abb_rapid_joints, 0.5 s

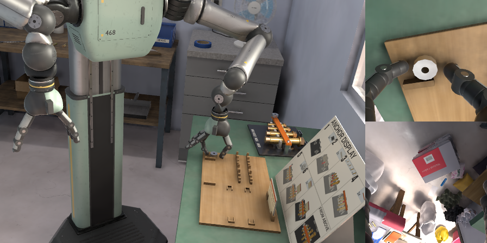R joints -30 118 22 132 -66 11 57, 381 -359 248, 0 0 -100, 0 100 0, 126, tips 0 -75 145, 23 74 147, 0 74 147, -23 74 147. L joints 60 58 -93 119 -72 -27 3, 359 265 28, 0 0 -100, 81 59 0, 39, tips 0 29 145, 23 -102 129, 0 -28 146, -23 -101 131. Torso joints 795. Camera 1330 -633 788, -72 54 -44, 57 82 8
T_ROB_R: MoveAbsJ [-30.0,118.1,22.2,131.9,-65.7,10.8,56.8], vmax, fine, tool0;
T_ROB_R: g_MoveTo 126.1;
T_ROB_R: Set_thumb [0.0,-75.3,145.1];
T_ROB_R: Set_index [23.0,73.6,146.7];
T_ROB_R: Set_middle [0.0,73.6,146.7];
T_ROB_R: Set_ring [-23.0,73.6,146.7];
T_ROB_L: MoveAbsJ [60.3,58.1,-93.2,119.1,-71.7,-27.3,3.2], vmax, fine, tool0;
T_ROB_L: g_MoveTo 39.4;
T_ROB_L: Set_thumb [0.0,29.4,144.9];
T_ROB_L: Set_index [23.0,-102.3,128.9];
T_ROB_L: Set_middle [0.0,-27.7,146.3];
T_ROB_L: Set_ring [-23.0,-100.7,131.0];
Set_torso [794.5];

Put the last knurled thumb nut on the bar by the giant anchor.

T_ROB_R: MoveAbsJ [-30.1,118.2,22.2,131.8,-65.7,10.8,56.8], vmax, fine, tool0;
T_ROB_L: MoveAbsJ [60.1,58.0,-93.2,118.9,-71.3,-27.5,2.9], vmax, fine, tool0;
T_ROB_L: g_MoveTo 30.3;
T_ROB_L: Set_thumb [0.0,24.3,144.8];
T_ROB_L: Set_index [23.0,-102.4,128.8];
T_ROB_L: Set_middle [0.0,-23.7,146.2];
T_ROB_L: Set_ring [-23.0,-102.4,129.3];
